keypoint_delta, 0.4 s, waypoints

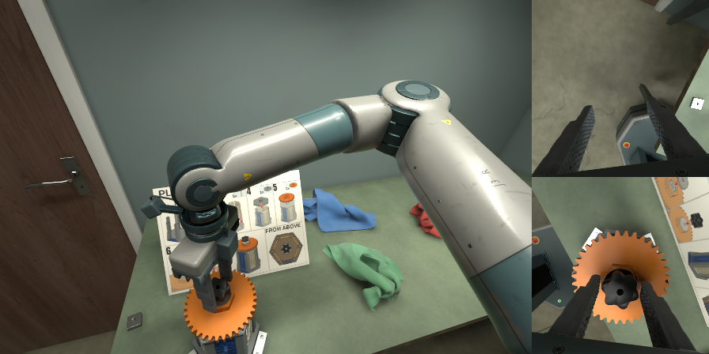R -91 423 252, 0 100 0, 33 0 95, 54. L -563 357 216, 0 100 0, 72 0 69, 70. Base. Camera 624, 0 54 84, 100 0 0

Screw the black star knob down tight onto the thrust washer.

R500500499525500538476499466 L500500500500500500500500499 B500500500
